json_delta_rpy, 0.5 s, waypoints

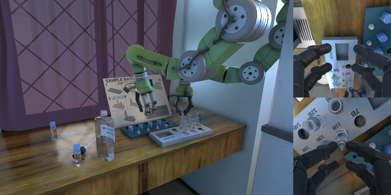R 454 -21 862, 0 1 -100, 56 83 1, 12, tips 18 -14 146, 18 14 147, -18 13 146, -18 -13 146. L 418 220 920, -1 -21 -98, 100 -5 0, 34, tips 18 25 147, 18 -25 147, -18 -25 146, -18 25 146. Base. Camera -347 646 1206, 85 -47 -25, -48 -88 1

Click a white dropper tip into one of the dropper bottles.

{"right": {"position": {"x": 0.0, "y": 0.2, "z": -0.6}, "grip": 0.16, "thumb": {"thumb_x": 0.0, "thumb_y": -3.6, "thumb_z": 0.1}, "index": {"index_x": 0.0, "index_y": 4.8, "index_z": 0.2}, "middle": {"middle_x": 0.0, "middle_y": 3.8, "middle_z": 0.0}, "ring": {"ring_x": 0.0, "ring_y": -3.8, "ring_z": 0.0}}, "left": {"position": {"x": 0.3, "y": -0.1, "z": 0.0}, "grip": 0.26, "thumb": {"thumb_x": 0.0, "thumb_y": -0.4, "thumb_z": -0.1}, "index": {"index_x": 0.0, "index_y": -0.1, "index_z": -0.1}, "middle": {"middle_x": 0.0, "middle_y": 0.4, "middle_z": 0.2}, "ring": {"ring_x": 0.0, "ring_y": -0.6, "ring_z": -0.1}}, "base": {"forward": 0.1, "left": -0.1, "turn_left": 0.0}}
